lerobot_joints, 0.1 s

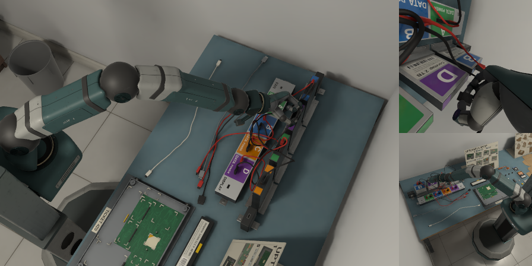R joints 49 60 72 -14 -80, 557 -624 169, -2 -89 -46, 99 6 -16, 9, tips 19 29 107, 18 63 109, 6 44 67. Torso joints 683. Base. Camera -136 -764 1431, 35 28 -89, 49 -87 -7
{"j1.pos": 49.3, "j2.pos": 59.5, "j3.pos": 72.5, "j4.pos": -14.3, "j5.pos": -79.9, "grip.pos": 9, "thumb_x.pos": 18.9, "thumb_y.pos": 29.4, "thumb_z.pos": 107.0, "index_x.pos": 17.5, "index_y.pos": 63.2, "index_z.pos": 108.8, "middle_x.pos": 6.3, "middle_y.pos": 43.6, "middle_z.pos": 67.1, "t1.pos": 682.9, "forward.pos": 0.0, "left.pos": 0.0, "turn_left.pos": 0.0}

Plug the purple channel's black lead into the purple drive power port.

{"j1.pos": 49.1, "j2.pos": 57.2, "j3.pos": 74.1, "j4.pos": -13.7, "j5.pos": -79.8, "grip.pos": 0, "thumb_x.pos": 18.8, "thumb_y.pos": 33.4, "thumb_z.pos": 105.2, "index_x.pos": 17.8, "index_y.pos": 58.6, "index_z.pos": 106.8, "middle_x.pos": 6.3, "middle_y.pos": 43.5, "middle_z.pos": 67.3, "t1.pos": 683.0, "forward.pos": 0.0, "left.pos": 0.0, "turn_left.pos": 0.0}
